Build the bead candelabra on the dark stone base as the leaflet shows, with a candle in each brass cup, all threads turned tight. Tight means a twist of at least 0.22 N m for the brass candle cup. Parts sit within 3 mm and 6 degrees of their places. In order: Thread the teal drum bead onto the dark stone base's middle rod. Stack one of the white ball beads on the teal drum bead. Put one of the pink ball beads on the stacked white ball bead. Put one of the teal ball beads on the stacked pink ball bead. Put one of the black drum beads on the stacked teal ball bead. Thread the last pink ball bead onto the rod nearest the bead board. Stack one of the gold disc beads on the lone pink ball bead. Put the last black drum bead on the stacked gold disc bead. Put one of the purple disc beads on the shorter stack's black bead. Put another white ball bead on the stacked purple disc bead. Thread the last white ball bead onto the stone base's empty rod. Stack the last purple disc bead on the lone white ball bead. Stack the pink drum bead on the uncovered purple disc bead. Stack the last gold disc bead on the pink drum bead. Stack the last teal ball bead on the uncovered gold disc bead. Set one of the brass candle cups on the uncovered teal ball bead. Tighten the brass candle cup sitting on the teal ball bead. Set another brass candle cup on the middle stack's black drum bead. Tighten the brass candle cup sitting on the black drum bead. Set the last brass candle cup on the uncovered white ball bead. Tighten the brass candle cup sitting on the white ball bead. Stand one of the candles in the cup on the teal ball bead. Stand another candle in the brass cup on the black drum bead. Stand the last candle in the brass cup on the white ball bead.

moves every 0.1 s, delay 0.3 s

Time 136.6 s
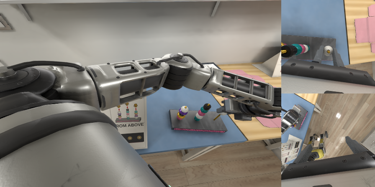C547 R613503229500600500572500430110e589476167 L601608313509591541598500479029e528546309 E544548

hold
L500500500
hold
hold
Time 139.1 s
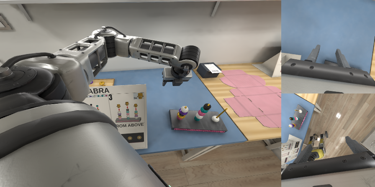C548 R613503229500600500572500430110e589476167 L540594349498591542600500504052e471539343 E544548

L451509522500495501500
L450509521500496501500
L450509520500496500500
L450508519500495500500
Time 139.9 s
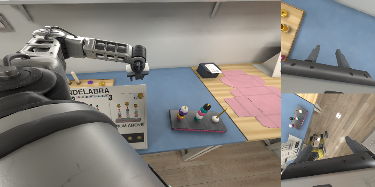C547 R613504229500600500572500430110e589476167 L496601369492591542598500518052e430537335 E544548

L448510515500495500500
L448510514500496501500
L448510513500496501500
L448510512500495500500e484496483
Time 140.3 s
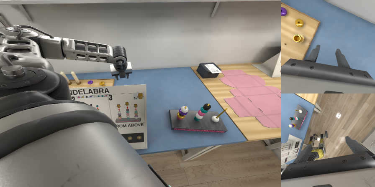C547 R613504229500600500572500430110e589476167 L473605377489591541597500526052e417533325 E544548

L448510513500495500500e487498485
L448510513500495500500e490497487
L448510513500495500500
L448510512500495500500
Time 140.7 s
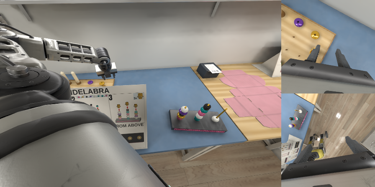C547 R613503229500600500572500430110e589476167 L449610383486591540595500532052e409530317 E544548

L449509512500496500500
L454509511500497500500
L463507510501497500500
L480503506
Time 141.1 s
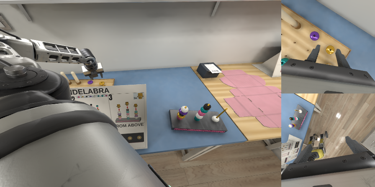C547 R613503229500600500572500430110e589476167 L426614388483591539592500540052e405529312 E544548

L494501502500500501500
hold
hold
L500510499
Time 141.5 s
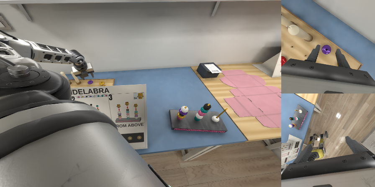C548 R613503229500600500572500430110e589476167 L410617393482591538590499543052e406529313 E544548

L500520499
L500523500
L500520500
L500511500
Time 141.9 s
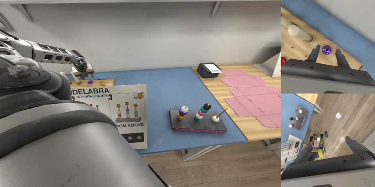C547 R613503229500600500572500430110e589476167 L410619392481591538590500543052e406529314 E544548

L500503500
hold
L500500500500500500476
hold
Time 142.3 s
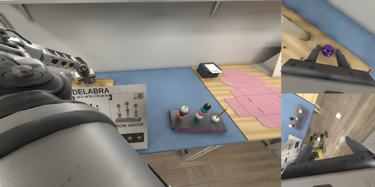C548 R613503229500600500572500430110e589476167 L410627392481591538590500543052e409531317 E544548

hold
hold
hold
hold
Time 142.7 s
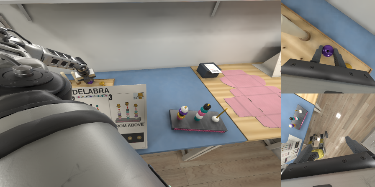C547 R613503229500600500572500430110e589476167 L410627392481591538590500543036e409531318 E544548

L504484499500501500490
L510469496500502500500
L524472491500503500500e487495483
L540482487500504500500
L548488485500505499500
L550490483499505500500
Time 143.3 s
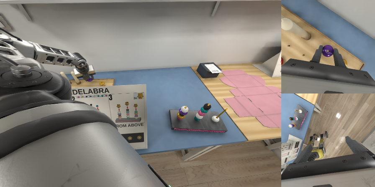C547 R613503229500600500572500430110e589476167 L413619391482590539591500541036e406529314 E544548

L552490482499505500500
L553490482500505500500
L552490482500505499500
L552489482500505499500
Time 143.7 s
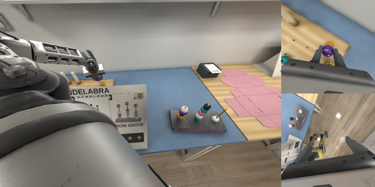C547 R613503229500600500572500430110e589476167 L435613384485591540594500534036e405529312 E544548

L552489483500505500500
L552490483500505500500
L552490482499505500500
L552489482499505500500
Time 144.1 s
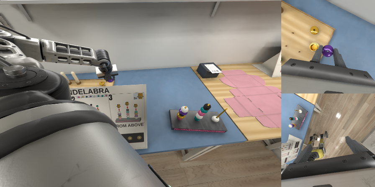C547 R613503229500600500572500430110e589476167 L458609376489590541596500527036e408530316 E544548

L552489483500505500500
L552490482500506500500
L552490482500506500500e537504525
L552490482500505500500e540504523
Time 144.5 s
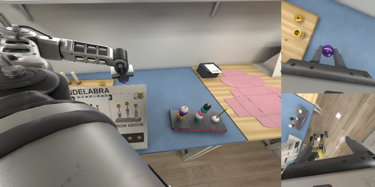C547 R613503229500600500572500430110e589476167 L481604368492591541598500519036e417534326 E544548

L552489483500505500500e545504521
L552490482499505500500
L552489482500505499500
L552489482500505499500
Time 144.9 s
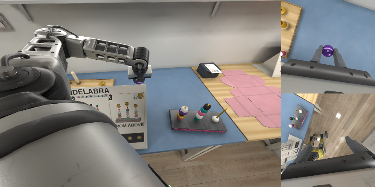C547 R613504229500600500572500430110e589476167 L505599360495591542599500511036e434537336 E544548

L552489482500505500500
L552489482500505500500
L552490482500505499500
L552489482500505499500
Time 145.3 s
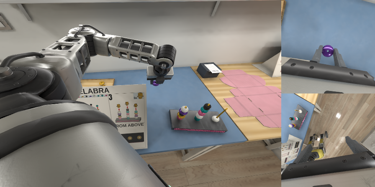C547 R613503229500600500572500430110e589476167 L528594352498591542600500503036e456538343 E544548

L552489482500506500500e549494492
L551490481500506500500e549493488
L550491479500505499500
L549491476500505499500
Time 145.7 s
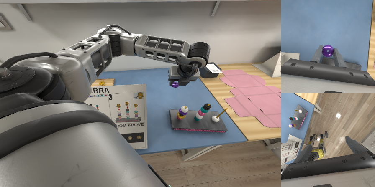C548 R613503229500600499572500430110e589476167 L551589343502591542600500495036e479538343 E544548

L547493471501505499500
L544496466501506499500
L541499463500506500500
L538500461500505500500
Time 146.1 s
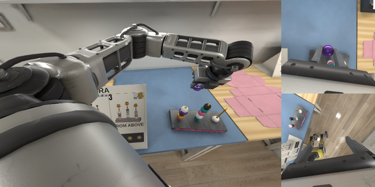C548 R613503229500600499572500430110e589476167 L573585333505591541599500488036e500536336 E544548

L536502460
L532505462500501499500
L522514473500501499500
L512520486
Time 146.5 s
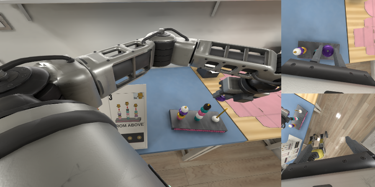C548 R613503229500600499572500430110e589476167 L591585316508591541598501480036e518535323 E544548

L505514495
L501505499
hold
hold
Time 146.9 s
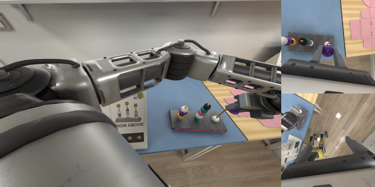C547 R613503229500600500572500430110e589476167 L600591306509591541598500479036e528538311 E544548

L502501511
L504502519
L503505517
L502507510
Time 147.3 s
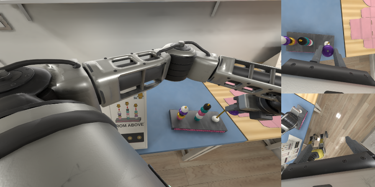C547 R613503229500600500572500430110e589476167 L600591306509591541598500479036e528539310 E544548

L501508505
L500510502
L500514500
L500519500
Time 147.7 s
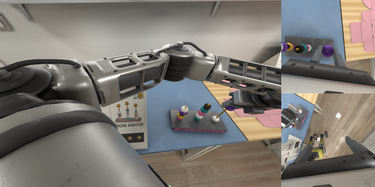C547 R613503229500600500572500430110e589476167 L601594313509591541598500479036e528539311 E544548

L500528500
L500535500
L500535500
L500529500500500500515
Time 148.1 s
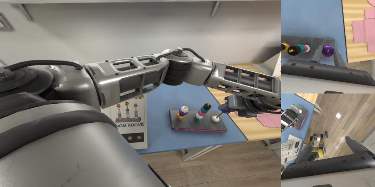C547 R613503229500600500572500430110e589476167 L601601313509591541598500479036e527542310 E544548

L500516500
L500505500
hold
L500500499
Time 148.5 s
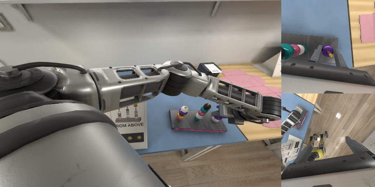C547 R613503229500600500572500430110e589476167 L601615313508591541598500479051e528550307 E544548

hold
hold
hold
L500479500
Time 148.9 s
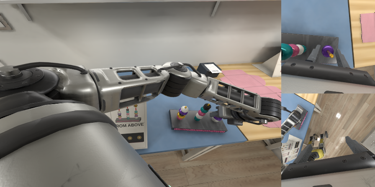C547 R613503229500600500572500430110e589476167 L601616313509591541598500479051e528550307 E544548

L500460500500501500500
L499458501500508500500
L497465502500515501500
L492470505500518501500
L488473508500518500500
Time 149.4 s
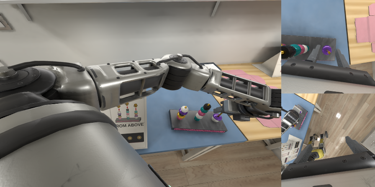C547 R613503229500600500572500430110e589476167 L601604313510591541597500477051e527546309 E544548

L483479513500518500500
L479486516500518500500
L477492517500518500500
L476496518500518501500
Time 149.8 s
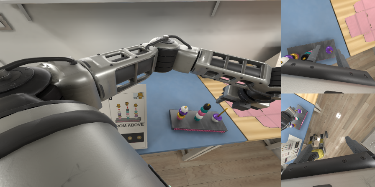C547 R613503229500600500572500430110e589476167 L597591316521591537587500451051e520538320 E544548

L475498518499519501500
L475499518499519500500
L474499517500518500500
L474499517500518500500
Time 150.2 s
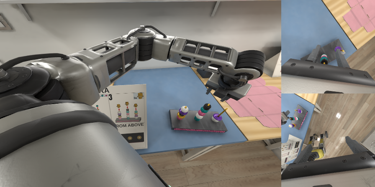C547 R613503229500600500572500430110e589476167 L587588323530591530570500429051e505536333 E544548

L474499517500518500500
L474499517500518500487
L473499516500518501500
L472499515500518501500
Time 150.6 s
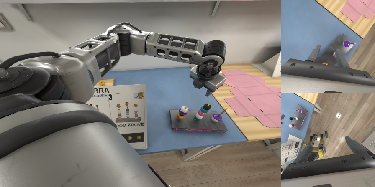C547 R613503229500600500572500430110e589476167 L575587331538591520547500412051e488536341 E544548

L472500513500519500500
L471500511500519500500
L469500510500518500500e467498498
L469501509500518500500e469496497
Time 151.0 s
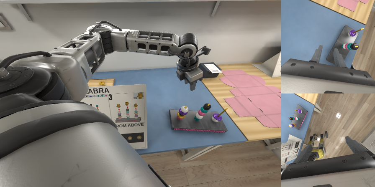C547 R613503229500600500572500430110e589476167 L563587338541591509521500402038e471536344 E544548

L469502508500519501500
L468501507500519501500
L467501505500519500500
L467502503500519500500
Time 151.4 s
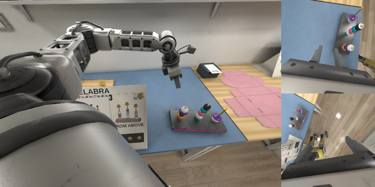C547 R613503229500600500572500430110e589476167 L549587342542591497492500400038e456535343 E544548

L467503502500519501500
L467503501500518501500
L466503499499518500500
L466503497499519500500
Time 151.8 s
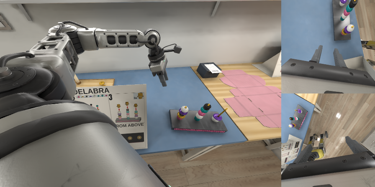C547 R613503229500600500572500430110e589476167 L535588344540591485464500407038e443536340 E544548

L466504497500519500500
L467504496500519500500
L466504495500518501500
L466504494500518501500
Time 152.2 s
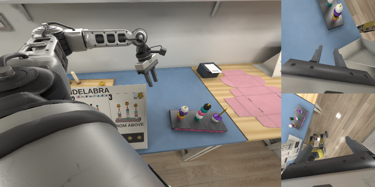C547 R613503229500600500572500430110e589476167 L519589344534590474439500421038e434535336 E544548

L466504494500519500500
L466504495500519500500
L466504495500518501500
L466504495500518501500
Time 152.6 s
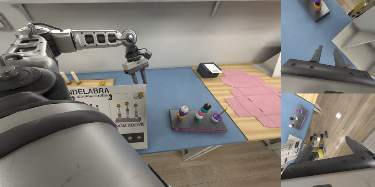C547 R613503229500600500572500430110e589476167 L504591342525591466419500441038e426535332 E544548

L465504495500519500500
L465504495500519500500
L466504495500519501500
L466504496500518501500
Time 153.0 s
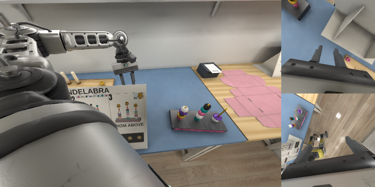C547 R613503229500600500572500430110e589476167 L489592339514591460406500466038e419533327 E544548

L466504496500518500500
L466505495499519500500
L466508496500519501500
L468511496500518501500
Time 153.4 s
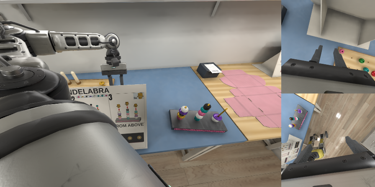C547 R613503229500600500572500430110e589476167 L473594337502591458400500494038e414531322 E544548

L471516497500518500500
L475519498500517500500
L486513499500511500500
L496504500
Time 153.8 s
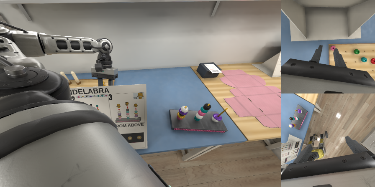C547 R613503229500600500572500430110e589476167 L459598336490591459403500523038e409529317 E544548

hold
L500500500
L499502500500501500500
L495513500500508500500
L490525500500515500500
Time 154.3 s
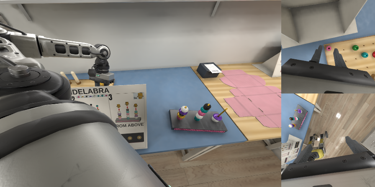C547 R613503229500600500572500430110e589476167 L454603335485591461406500535038e408529316 E544548

L491528500500515500500
L495524500500512500500
L498513500500507500500
L500504500500503500500
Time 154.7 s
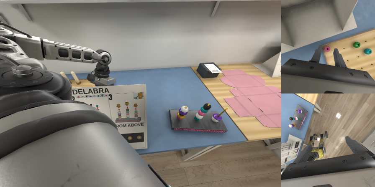C547 R613503229500600500572500430110e589476167 L451610335479591463413500549038e409529317 E544548

L500500500
hold
L500501500
L500510500
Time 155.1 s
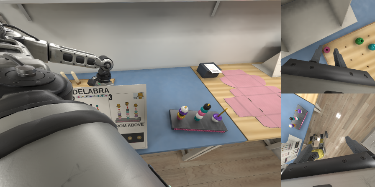C547 R613503229500600500572500430110e589476167 L450615335476591465418500557038e411530319 E544548

L500519500
L501522500
L500520500
L500512500
L500504500
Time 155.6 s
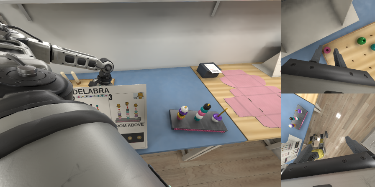C547 R613503229500600500572500430110e589476167 L450620335476591465418500557038e412532321 E544548

hold
L500500500501500500476
hold
hold
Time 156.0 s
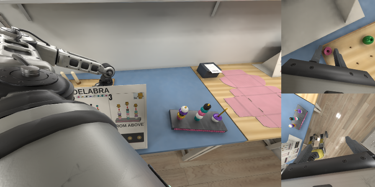C547 R613503229500600500572500430110e589476167 L450625335476590465418500557038e414533323 E544548

hold
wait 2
L504482500500498500500
L510465500500495500500
L524466500500493500500
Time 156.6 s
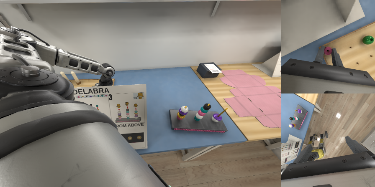C547 R613503229500600500572500430110e589476167 L450625335476591466418500557025e414533323 E544548

L540476500499492500500
L550483501499491501500
L553486501500491500500e527511524
L553488500500491499500e530507523
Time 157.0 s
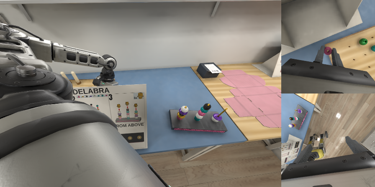C547 R613503229500600500572500430110e589476167 L458613335479591464413500550025e413531321 E544548

L553488500500491500500
L554488500500491500500
L554488500500491499500
L554487501500490499500
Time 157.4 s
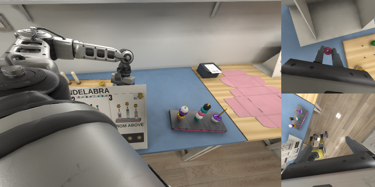C547 R613504229500600500572500430110e589476167 L481607335484591461407500537025e424536331 E544548

L553487501500490500500
L553488500500491500500
L554488500500491499500
L554488501500491499500e542498507
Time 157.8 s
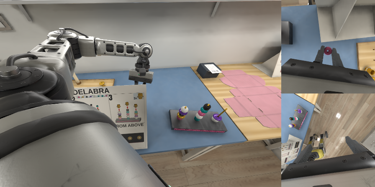C547 R613504229500600500572500430110e589476167 L505602335490591459403499523025e440539339 E544548

L553488501501491499500
L553488499501491500500
L554489497500491500500
L554491495500491499500
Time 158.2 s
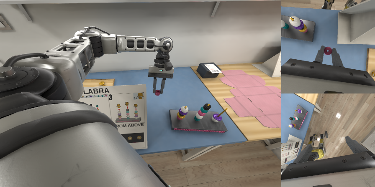C547 R613503229500600500572500430110e589476167 L529596336495590458400499510025e459540343 E544548

L554492493501491499500
L553494490501491500500
L553495487500491499500
L552496484500490499500
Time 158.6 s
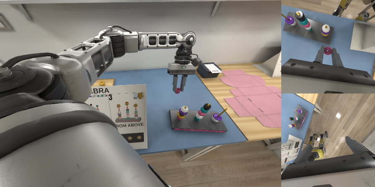C547 R613503229500600500572500430110e589476167 L553591334501590457400499496025e480539342 E544548

L551497482501490499500
L551499479501491499500
L549501477501491500500
L542502478501493500500
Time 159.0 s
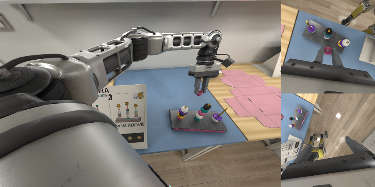C548 R613503229500600500572500430110e589476167 L577589327507590458402499481025e500538335 E544548

L534502482500496499500
L519502490500498499500
L506501497
hold
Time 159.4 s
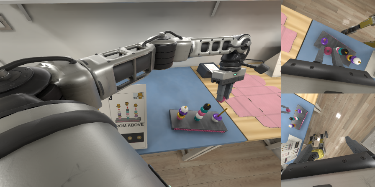C547 R613503229500600500572500430110e589476167 L597589317512591459405499470025e519537322 E544548

hold
L503502490
L505505483
L504508487
